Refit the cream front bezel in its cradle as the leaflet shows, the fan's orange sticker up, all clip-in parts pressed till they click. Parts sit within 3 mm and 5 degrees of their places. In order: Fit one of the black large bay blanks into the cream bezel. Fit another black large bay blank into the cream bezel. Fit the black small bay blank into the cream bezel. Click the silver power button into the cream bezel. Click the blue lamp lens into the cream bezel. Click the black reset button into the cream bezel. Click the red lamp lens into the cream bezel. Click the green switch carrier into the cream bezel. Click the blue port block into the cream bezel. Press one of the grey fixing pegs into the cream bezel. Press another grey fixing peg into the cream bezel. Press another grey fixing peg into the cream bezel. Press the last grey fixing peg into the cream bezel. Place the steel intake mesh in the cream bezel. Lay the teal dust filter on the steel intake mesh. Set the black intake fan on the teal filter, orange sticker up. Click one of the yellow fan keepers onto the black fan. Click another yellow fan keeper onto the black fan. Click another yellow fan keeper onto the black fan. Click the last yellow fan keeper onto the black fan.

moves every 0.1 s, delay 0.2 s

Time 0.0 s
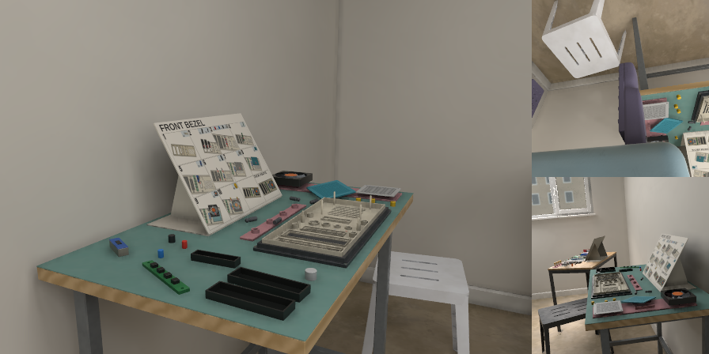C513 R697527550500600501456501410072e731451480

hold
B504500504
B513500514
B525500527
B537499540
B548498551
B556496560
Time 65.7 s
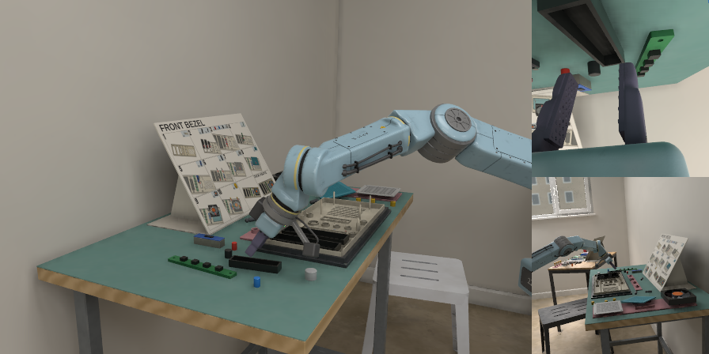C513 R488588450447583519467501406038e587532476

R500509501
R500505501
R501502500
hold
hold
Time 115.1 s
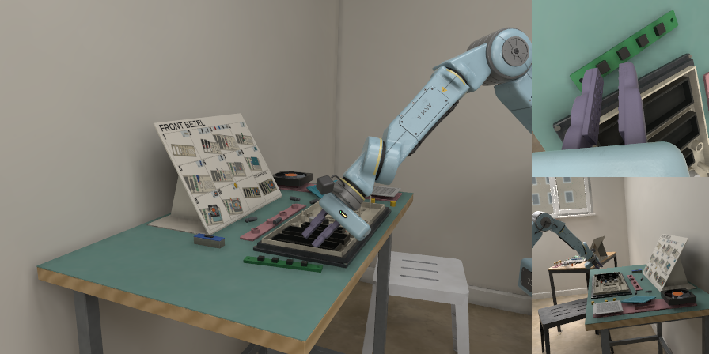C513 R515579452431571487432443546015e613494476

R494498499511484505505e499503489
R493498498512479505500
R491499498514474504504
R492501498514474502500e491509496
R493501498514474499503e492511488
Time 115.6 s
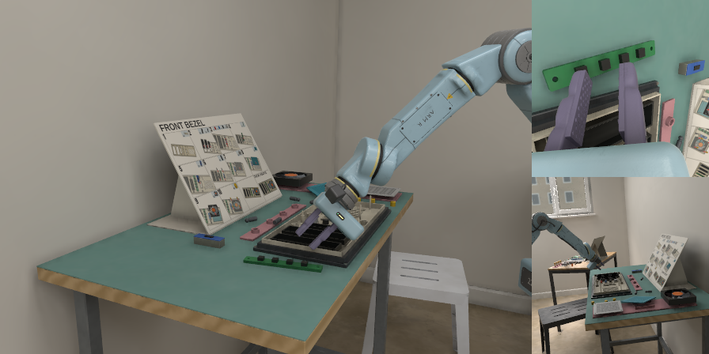C513 R512578451429568479430429509025e613494466

R494502498516474497500e491513488
R493503501518475497500e489515490
R494503500519476496500e489516487
R494503501521478495500e489517485
R494504502523480495500e489518482
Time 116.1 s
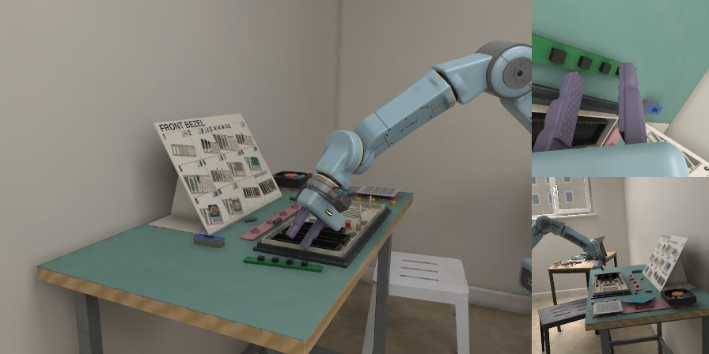C513 R507579450447579469440439449033e607503460

R494504503524483495503
R494503503525486496500
R494503503524487498500
R494503502523488499500
R494504503522490501500
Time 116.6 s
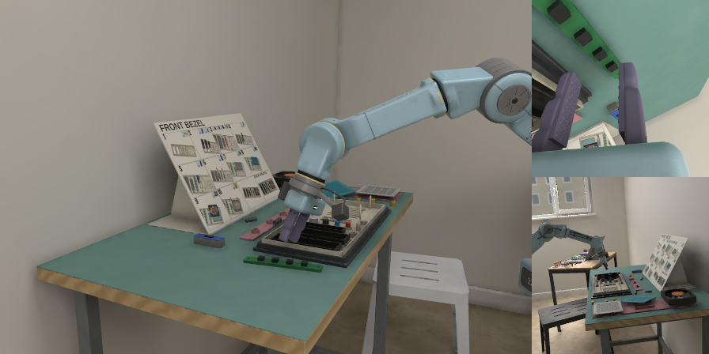C513 R504580452461592489456471415036e602511452

R496511502515494501500
R498517501507497501500
R499513501
hold
hold
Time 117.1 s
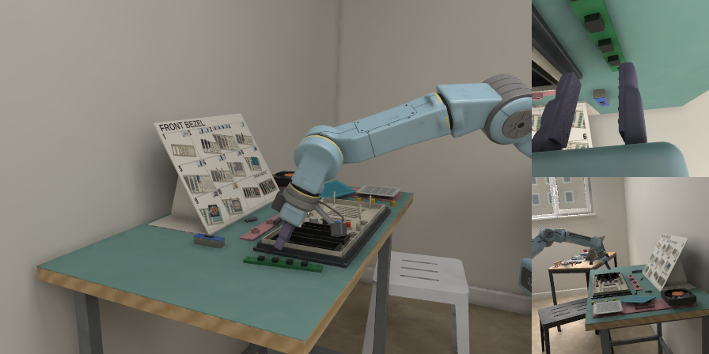C513 R502585453461591513471501404036e601518443

hold
R499508500
R499515500
R499516500
R500512500501501501491
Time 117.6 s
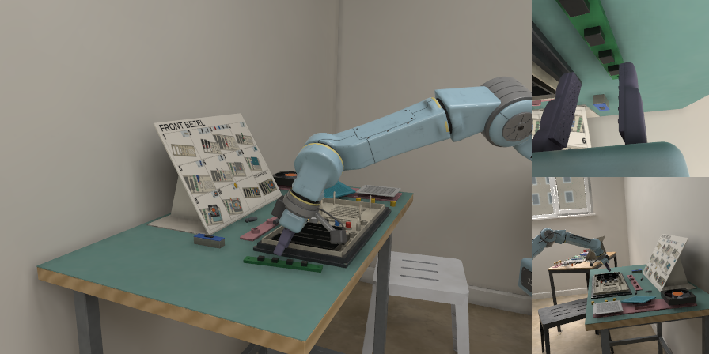C513 R502589453461591513471501404036e600520443

R501510501
R501508501500500500500
hold
R500501501
R500501500500500500473
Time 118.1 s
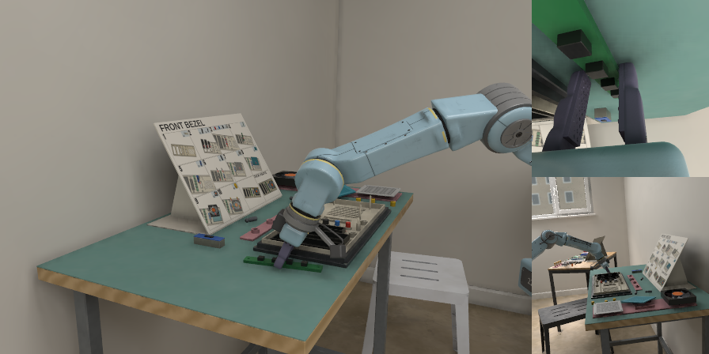C513 R502594453461591513470501405027e599521442

hold
hold
hold
hold
hold
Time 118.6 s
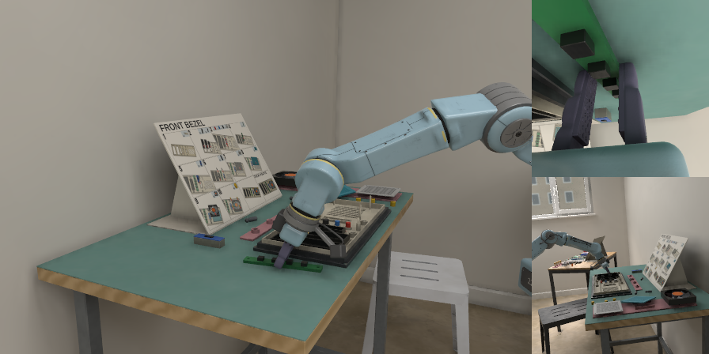C513 R502594453460591513470501405021e599521442

R500496500
R500487500
R500478501
R501474502
R506478512500501500500
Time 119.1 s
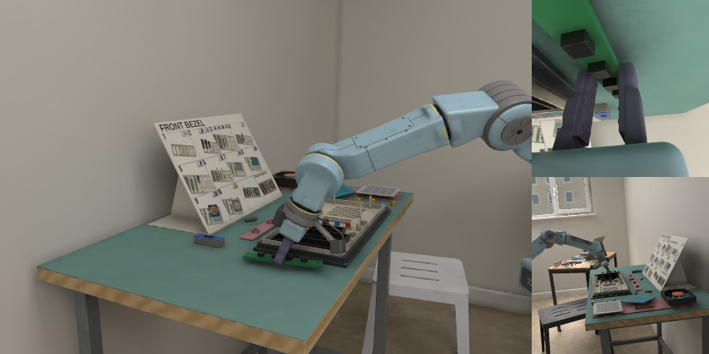C513 R502590453461591513470501405020e600520443

R515486527500502500500
R521492539500503500500
R524495541500504500500
R525496543500504499500
R525495544500504499500
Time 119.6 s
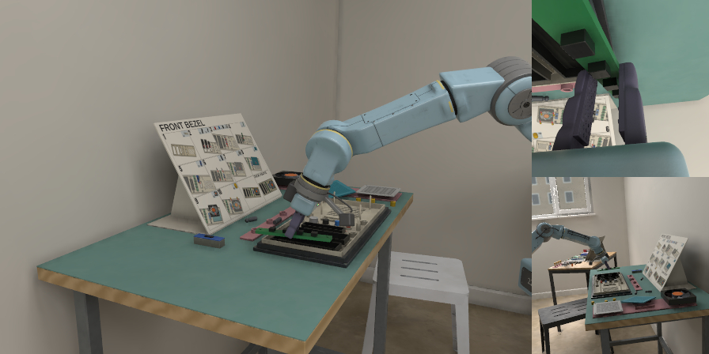C513 R509581466461591515467501406020e605510447

R524494543500504500500
R524493542500503500500e512482516
R524493542500503500500e511484517
R523493542501504500500e511484520
R522495540501504500500e510486520
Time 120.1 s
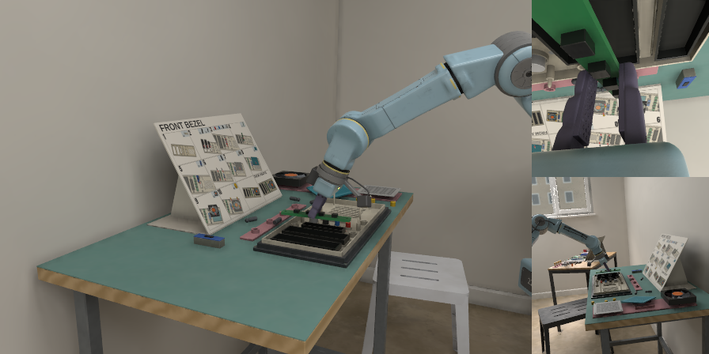C513 R523578489462591517461501408020e612498457

R520499535500503500500e507490518
R515506525
R507513512500501499500
R501515503
hold
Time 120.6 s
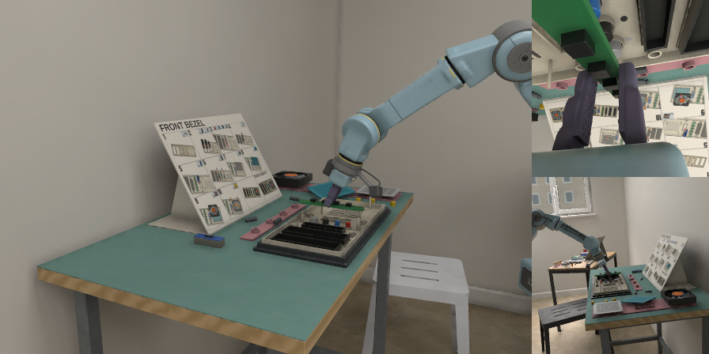C513 R533578507463591519456501410020e616491467

hold
hold
hold
R499504500500500501500
R497508500
R498511500
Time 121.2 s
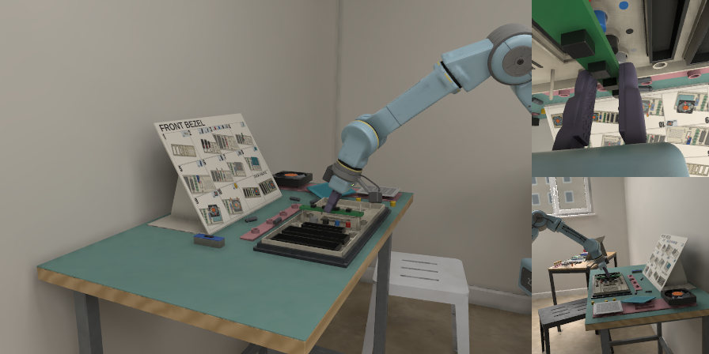C513 R533582508464591519456501410020e614493467

R499512500
R500513500
R500512500
R500512500500500500500
hold
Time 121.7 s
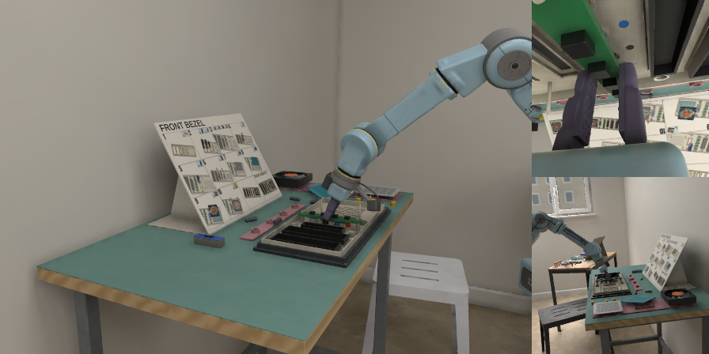C513 R532586508463591520456501410020e612495468

hold
R499505500
R499498500
R499497500
hold
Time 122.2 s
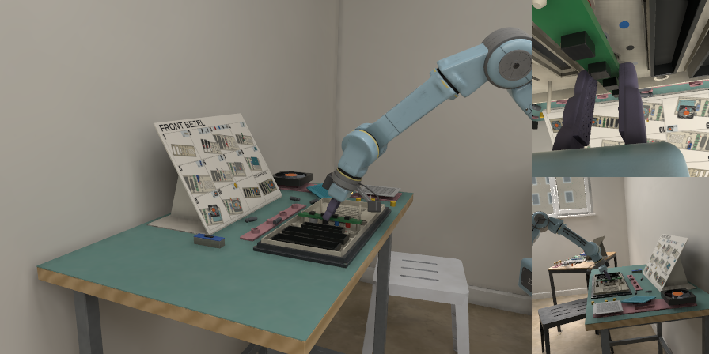C513 R532586508462590520456502410020e612495468

hold
R500499500
R500501500500500500510
R500501500500500500507
hold
R500500500
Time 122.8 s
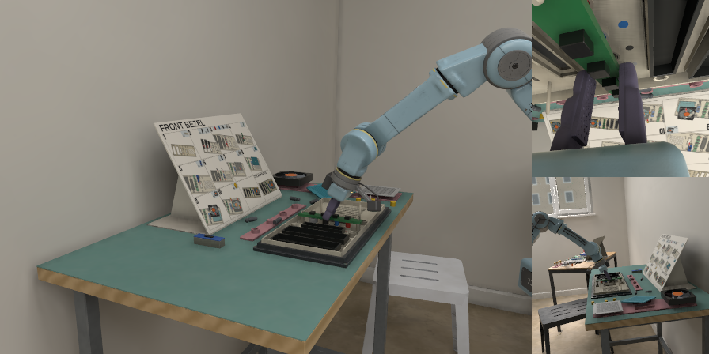C513 R532586507463591520456501410025e612495468

R500498500
R500490499
R499481498500499500500
R498478496499494498500
R498482494498486494500
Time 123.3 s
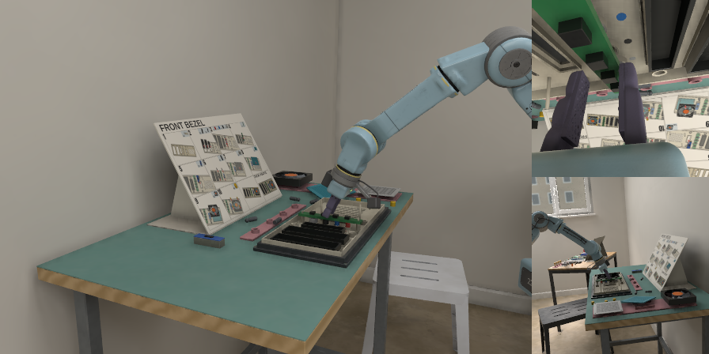C513 R532583507463591519456501410028e613494468

R498490492497478491500
R498499489497472489500
R497504489498470488500
R496504489500470487503
R495503490502470487500
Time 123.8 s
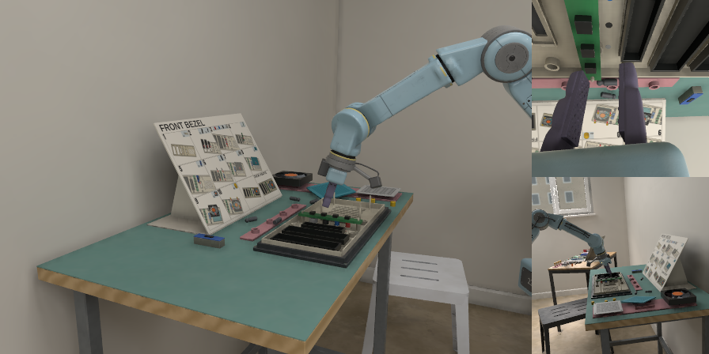C513 R531578503473596504491502400028e615492475

R494503490503469487500
R493502492504470488500
R491502493505471489500
R489502493506470489500
R487502494508470490500
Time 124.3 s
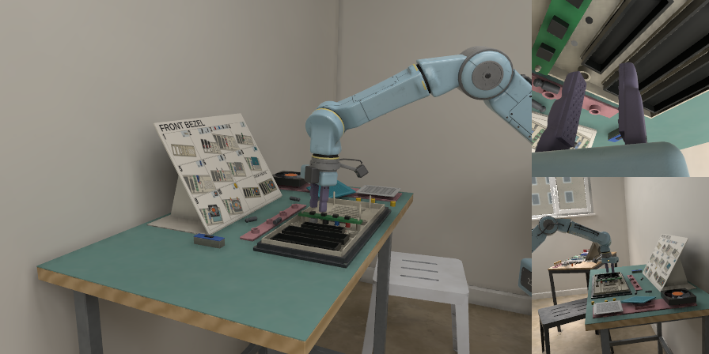C513 R527579498496600501547502412031e606501481

R486502494509470491500
R484501494510470492503
R481502495511469494500
R480501496512470495500
R478501496512470496500
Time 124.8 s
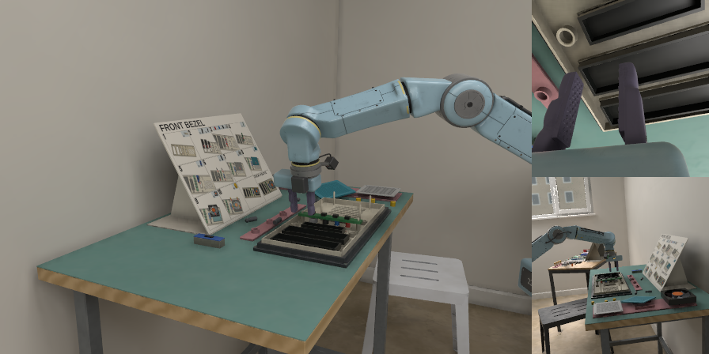C513 R520580495509598520588502452034e596515477

R476501495512470498500
R473501496513469499500
R471500495513470501500
R469501495513470502500
R468499494512469504500
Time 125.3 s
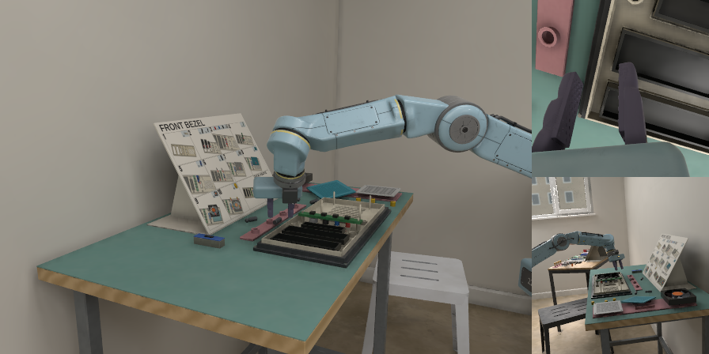C513 R506580492496589545600501508034e590526470

R465500493512469505500
R464499493511470507500
R462500491510470508500
R462498492509470509500
R462499491508470510500
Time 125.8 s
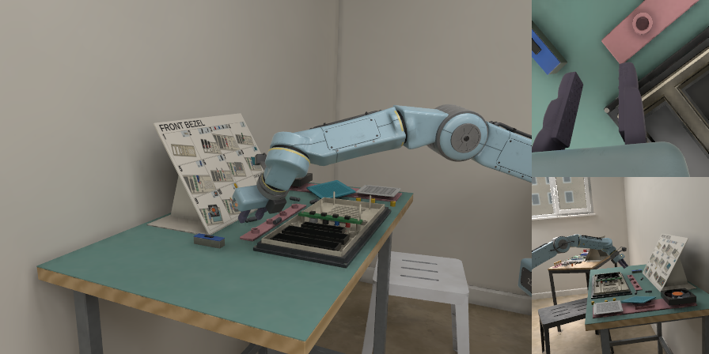C513 R486579488457574551576499565034e589530466

R466500492506473510500
R477507494503482507500
R488512497501490504500
R495509499
hold
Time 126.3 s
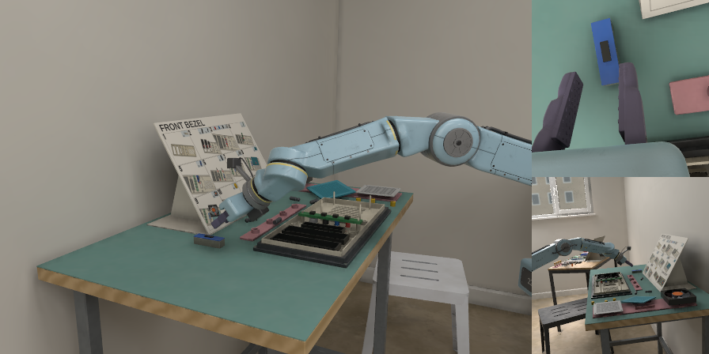C513 R472581485431563536545499589034e587534470

hold
hold
R494507503
R489513505500499500500
R488517505
R492513503500500501493
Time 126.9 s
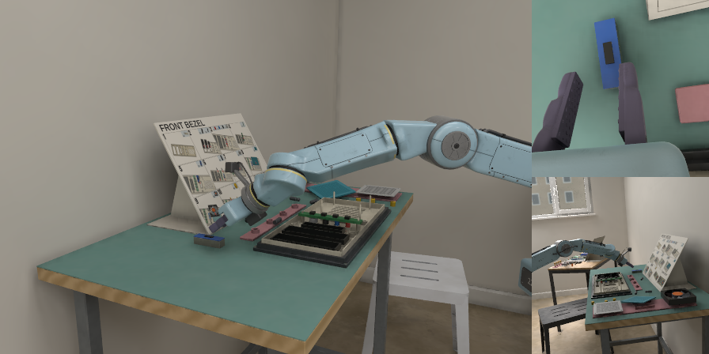C513 R470583485430562535544499590034e586537471

R495512501
R498508500500500500467
R499504499
hold
hold
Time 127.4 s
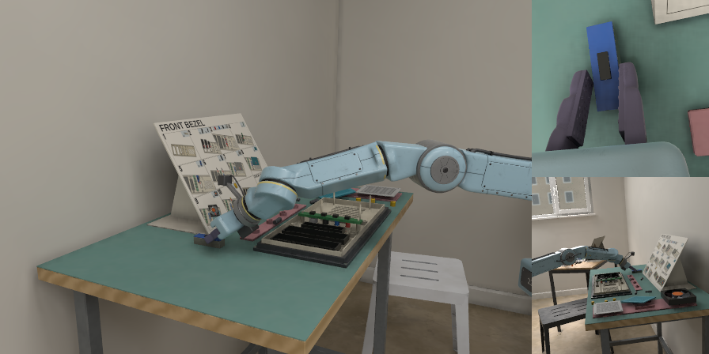C513 R466591486429562534543499590021e583548473

R500500500
R501491500500499500500
R502481501499499500500
R508481504498497501500
R513490505496495502500
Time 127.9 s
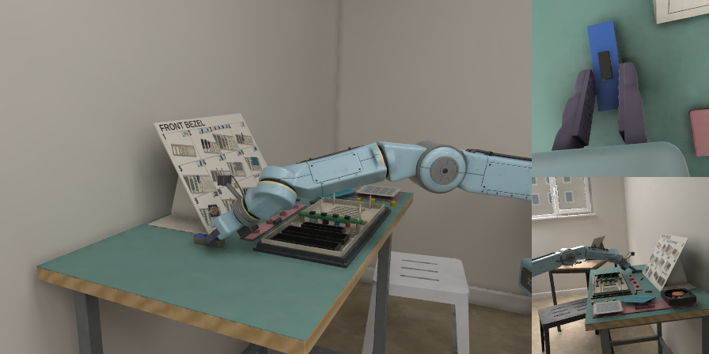C513 R466589486429562534543499591021e583547473

R516492506495494502500
R516494506495494502500
R517494507495493502500
R524493510494491503500
R532492514492490503500
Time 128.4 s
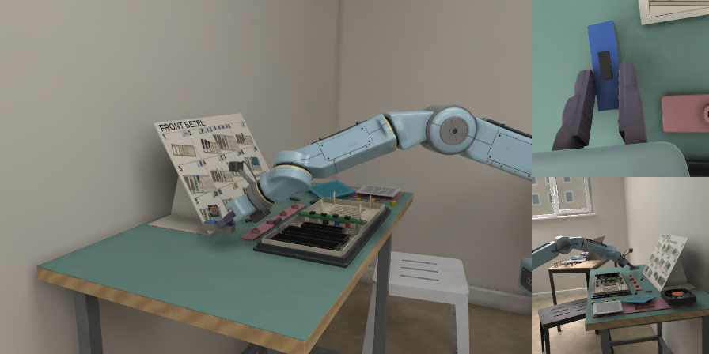C513 R474583489424561522533508594021e591524479

R538491516491489503500
R543492518492490503500
R547492521494493503500
R549492522497496501500e531468520
R548495523
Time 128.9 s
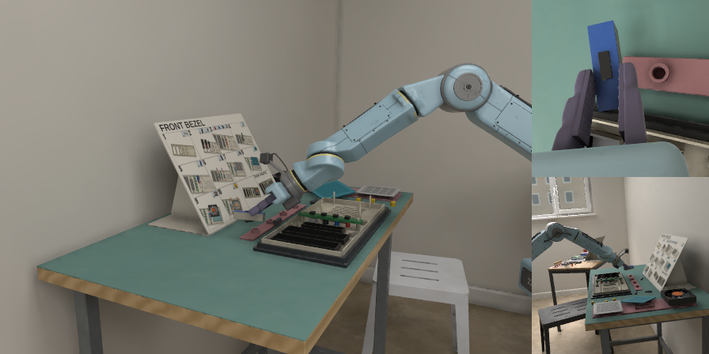C513 R490579497419558501516521596021e602507492

R548497524502502499500
R548498525504506498500
R548498526507510496500
R547499527509512495500e518481470
R545500525511514495500e514486465
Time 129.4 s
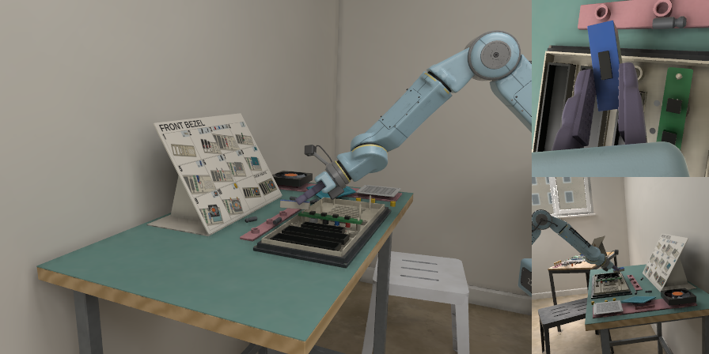C513 R518576509419558501516521596021e617491493

R540501524511516495500e509492462
R530509518509513495500e498501465
R520518512506508496500
R509523506504504498500
R502522502
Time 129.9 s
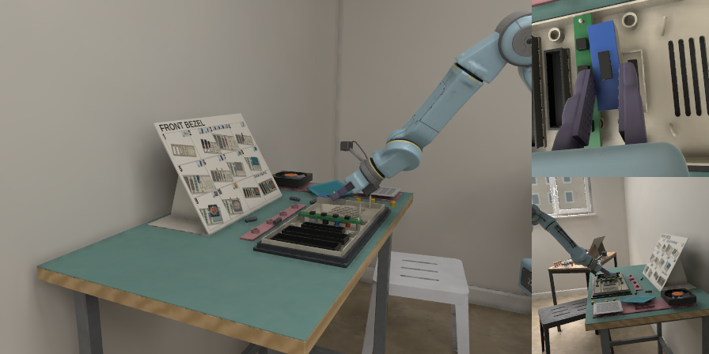C513 R540577521428562530540503592021e623485476

R500514500
R500505500
hold
hold
R499501499499501501500
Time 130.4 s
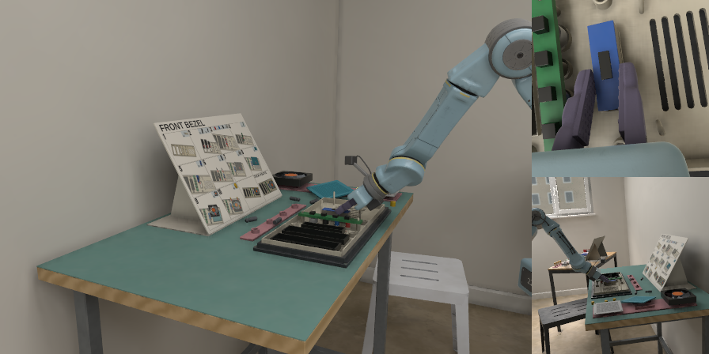C513 R543586523430562534543499590021e617490471

R499503497499501502500
R499505497
R500507499
R500508501
R500512501
